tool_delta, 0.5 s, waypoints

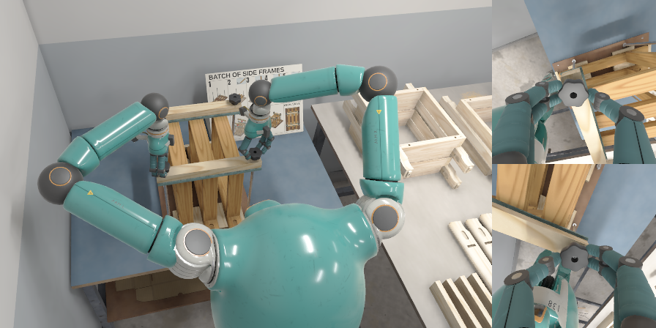R 92 983 888, 0 100 -1, 76 1 64, 35, tips 0 -27 145, 12 25 146, -12 26 146. L -184 984 817, 0 100 0, 10 0 99, 36, tips 0 27 145, 12 -25 146, -12 -25 146. Base. Camera 1360, 5 76 65, 100 -7 0

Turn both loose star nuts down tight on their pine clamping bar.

R499500502500501496510t500494500i500505500m500506500 L500500500500501497510t500506500i500494500m500494500 B500500500
